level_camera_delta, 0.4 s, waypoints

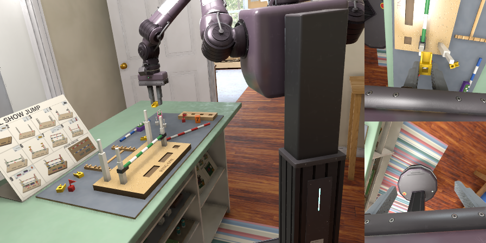R 401 280 1406, 0 100 0, 99 0 15, 110. L -144 336 1184, 0 100 0, -93 0 37, 21. Base. Camera 1379, -4 34 94, 99 11 0

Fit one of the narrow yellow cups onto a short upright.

R499500500500500500500 L521520517501506499490
